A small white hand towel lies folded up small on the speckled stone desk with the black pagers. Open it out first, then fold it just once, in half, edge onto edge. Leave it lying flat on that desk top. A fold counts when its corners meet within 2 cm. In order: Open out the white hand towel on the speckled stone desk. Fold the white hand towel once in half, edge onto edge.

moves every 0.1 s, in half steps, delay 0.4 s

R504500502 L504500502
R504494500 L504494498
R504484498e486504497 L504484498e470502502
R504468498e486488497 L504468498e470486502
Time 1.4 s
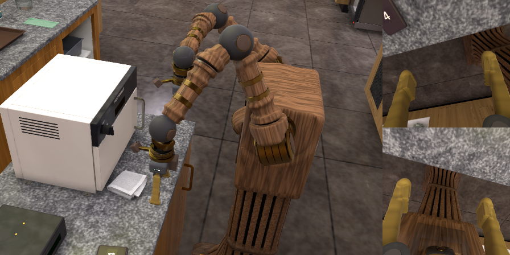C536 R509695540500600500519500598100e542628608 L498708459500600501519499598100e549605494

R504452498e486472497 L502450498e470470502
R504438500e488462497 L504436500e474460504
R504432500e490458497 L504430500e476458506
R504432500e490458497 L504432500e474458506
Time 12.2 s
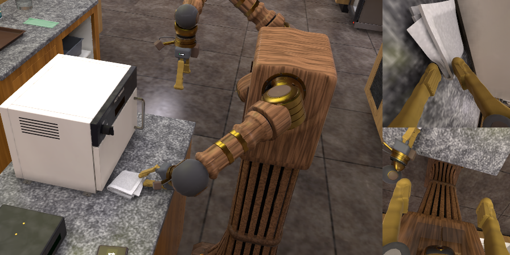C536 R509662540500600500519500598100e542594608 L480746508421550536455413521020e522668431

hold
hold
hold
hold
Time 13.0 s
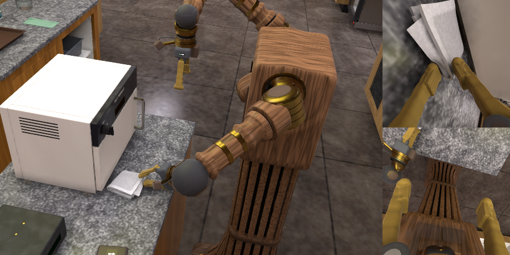C536 R509662540500600500519500598100e542594608 L480746508421550536454413521020e522668431

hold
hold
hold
L504500500500500500490
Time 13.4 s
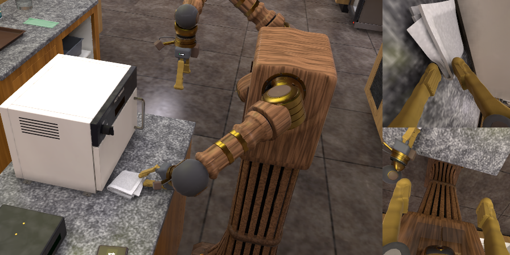C536 R509662540500600500519500598100e542594608 L480746508421550536454413521020e522668431

hold
hold
L504498500500500500497
hold
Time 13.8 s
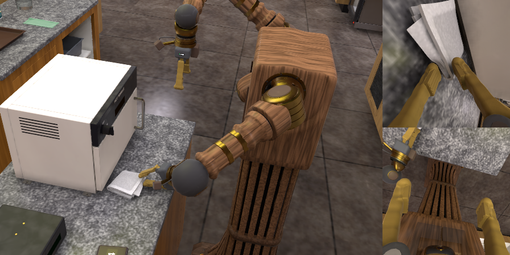C536 R509662540500600500519500598100e542594608 L480746508421550536454413521020e522668431

hold
hold
hold
L502496500
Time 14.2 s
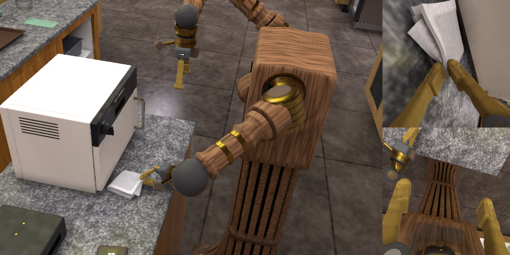C536 R509662540500600500519500598100e542594608 L480746508421550536454414521004e522668431

L500488500498500494500
L500476500493500487500
L500462500490500479500
L500452502488502473500
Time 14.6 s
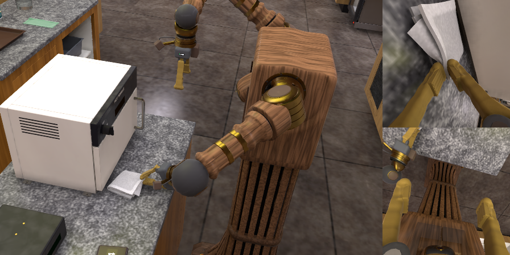C536 R509662540500600500519500598100e542594608 L480745508421550536454414521004e522668431

L502454502488502475500
L502464502490502479500
L504478500
L504488500
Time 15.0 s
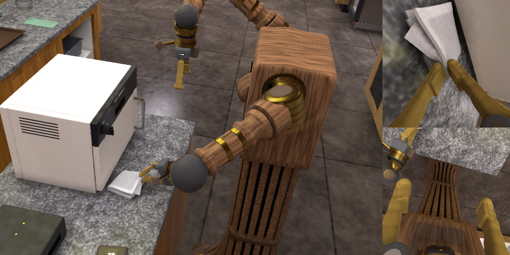C536 R509662540500600500519500598100e542594608 L480743508424555535450417523004e521664430

hold
hold
hold
L504498500498500498500
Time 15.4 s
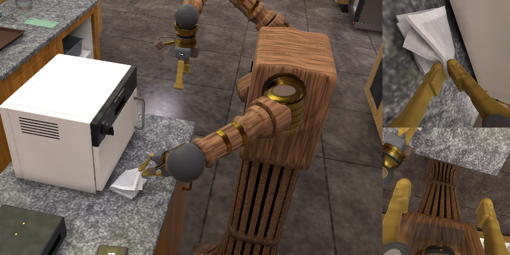C536 R509662540500600500519500598100e542594608 L480736509432566532440425528004e519655430

L500486498495500492500
L496468494491500485500
L489438489486500471500e481412514
L485412483481498459500
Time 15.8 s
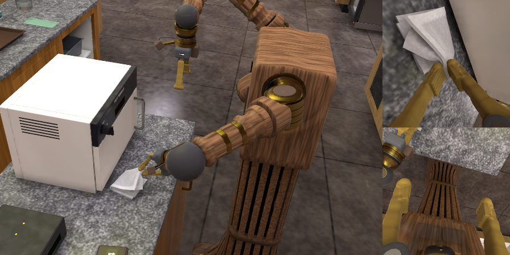C536 R509662540500600500519500598100e542594608 L479736509433567532439425528004e519654430

L478390478478492458500
L476378474479486462500
L473372470478478472500
L469372466478472480500
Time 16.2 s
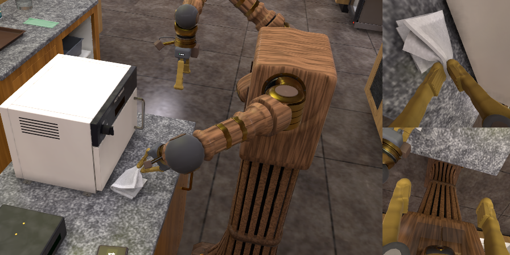C536 R509662540500600500519500598100e542594608 L478731508439574528433433532004e518648430

L465380463479466486500e499412542
L462392459481464492500
L456418457486464497500
L450444454488466503500
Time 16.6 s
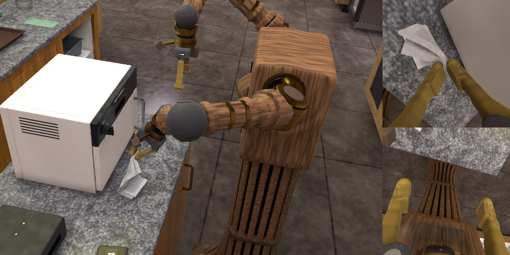C536 R509662540500600500519500598100e542595608 L473712504453587515419451532004e518626432

L444470452491466507500
L442486453493468509500
L451504460495472510500
L463518469497480510500
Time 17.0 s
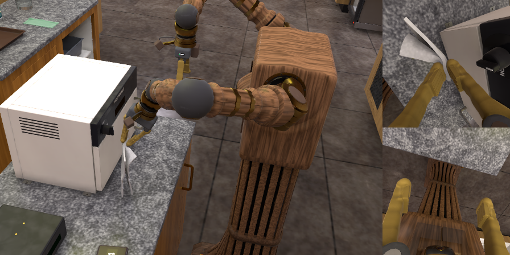C536 R509662540500600500519500598100e542594608 L466696498456590498412457521004e520613435

L484534481499488510500
L501542488499494510500
L521550492499498512500
L538552493499500514500
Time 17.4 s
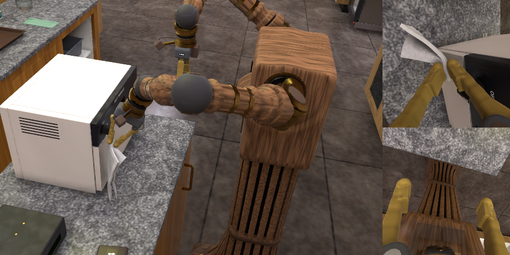C536 R509662540500600500519500598100e542594608 L457695491453588487411454507004e520611437

L554556494501500516500
L566562493501500516500
L573570490501500516500
L578578492501500516500
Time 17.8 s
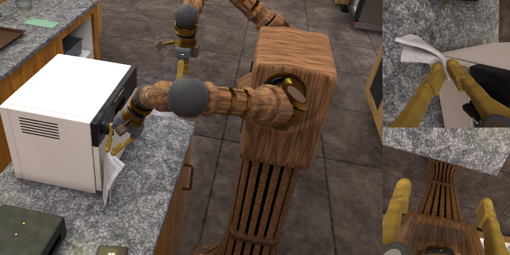C536 R509662540500600500519500598100e542594608 L457701489449585485414449504004e518614438

L578582492501500516500e475576512
L580582493501502518500e475586516
L580584493501504518500
L580582495502506520500
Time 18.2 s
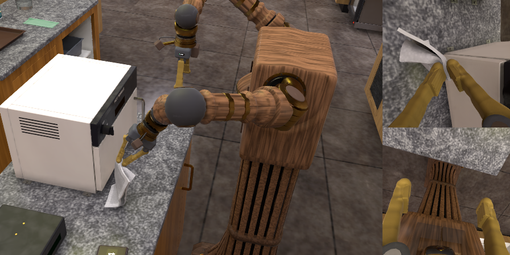C536 R509662540500600500519500598100e542594608 L465710488443581485418443504004e517620436

L578580500502508520500
L577578504502510520500
L573570508501512516500
L569564510503512514500
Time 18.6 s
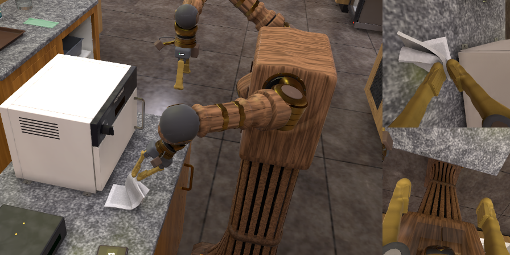C536 R509662540500600500519500598100e542594608 L478725487434574487425434505004e514632436

L565556513503512510500
L561550513503512508500
L551540512500510506500
L539530509500508506500
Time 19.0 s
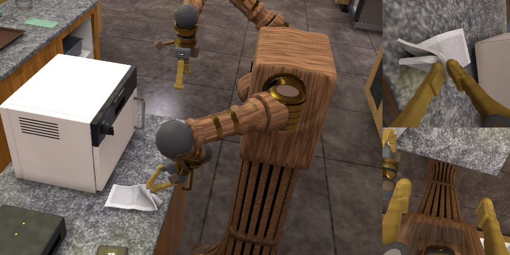C536 R509662540500600500519500598100e542594608 L489737487427567491432427508004e512647440

L525518506
hold
hold
hold
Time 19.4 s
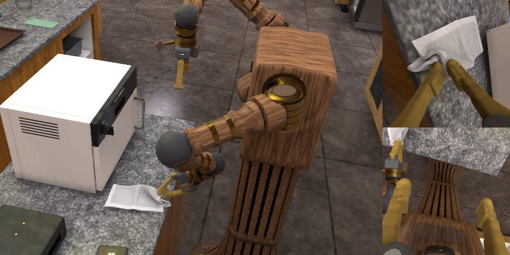C536 R509662540500600500519500598100e542594608 L498744489423564496436424511004e511658445

hold
hold
hold
hold
hold
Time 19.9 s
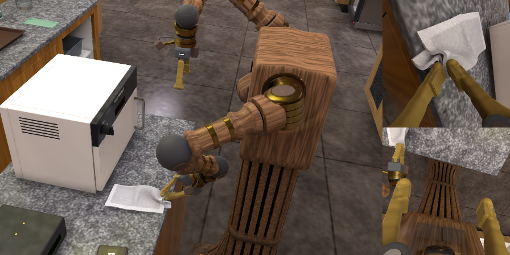C536 R509662540500600500519500598100e542594608 L499746490423563497437423511004e511661446

hold
hold
hold
hold
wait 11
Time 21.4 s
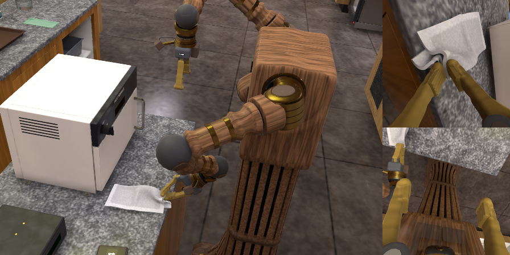C536 R509662540500600500519500598100e542594608 L499746490423563497437423511004e511661446

hold
hold
hold
hold
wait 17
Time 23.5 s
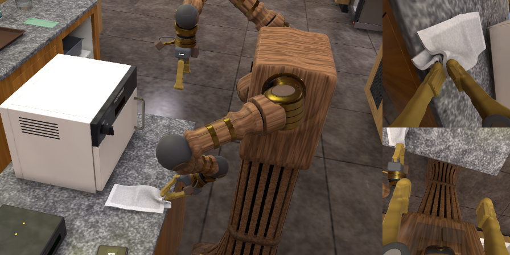C536 R509662540500600500519500598100e542594608 L499746490423563497437423511004e511661446

hold
hold
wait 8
L504500500500500500508
hold
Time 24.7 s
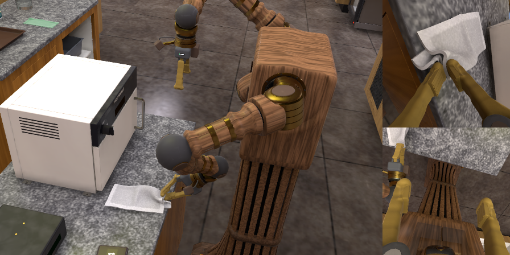C536 R509662540500600500519500598100e542594608 L499746490423563497437423511004e511661446

L506498500500500500516
L508496499498502498500
L512494497498502496506
L520488494495504486500
L527482492492508477500
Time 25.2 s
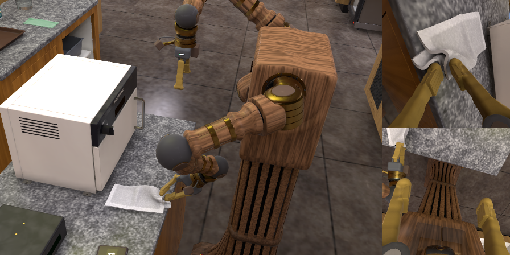C536 R509662540500600500519500598100e542594608 L499746490423563497437423511015e511661446

L525474488489518463500
L517468485486532451500
L501464482483546443500
L486460479483558439500
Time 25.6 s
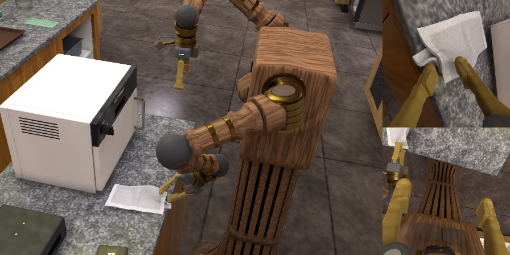C536 R509662540500600500519500598100e542594608 L501745489425566497434426513028e511660446

L476460476483566439500
L468460473485570443500
L455466468486574455500
L445474462489580467500
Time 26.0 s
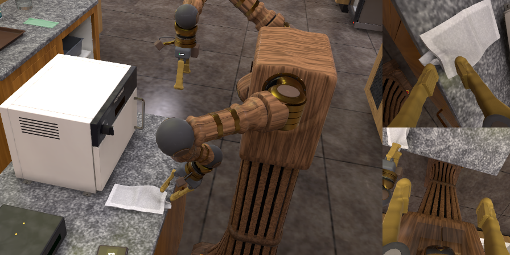C536 R509662540500600500519500598100e542594608 L502741487444583502422447532028e512644440

L438484457492586477500
L438490455495590482500
L440498453497592484500
L442504453499592488500
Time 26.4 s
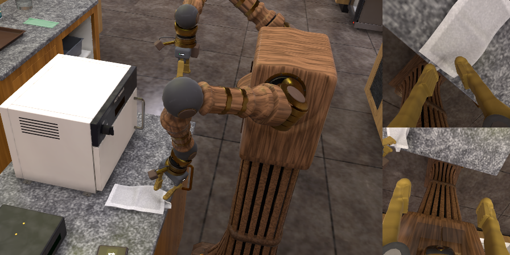C536 R509662540500600500519500598100e542594608 L497736483474596511429473565028e515617441

L446514454503588490500
L448522458506584496503
L457526463508570497500
L465522471508554499500
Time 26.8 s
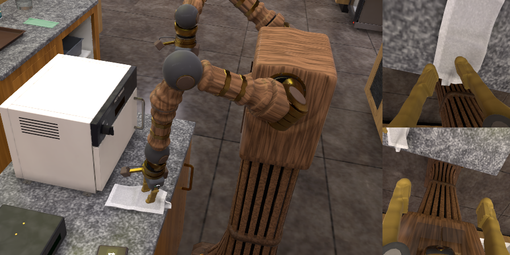C536 R509662540500600500519500598100e542594608 L486734477490598517465480592028e514607455

L480516480506534501500
hold
hold
hold
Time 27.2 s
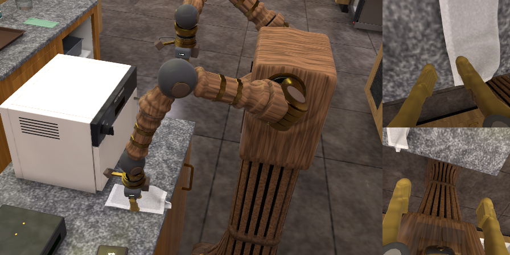C536 R509662540500600500519500598100e542594608 L478738471502598522507478597031e511612455

L504498500500500500500
hold
hold
L504498498
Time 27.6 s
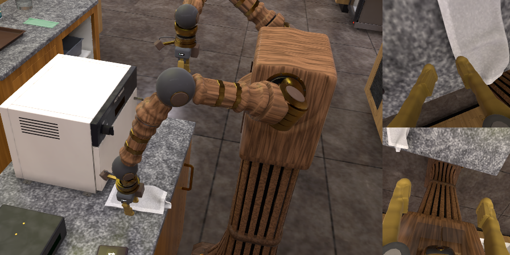C536 R509662540500600500519500598100e542594608 L475739469504597524518476595031e511617452

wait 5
L504496498
hold
hold
hold
L507504507494498500500
L509510515486494501500
L513520531476490504500
L515528541466488505500
L518536543466486505500
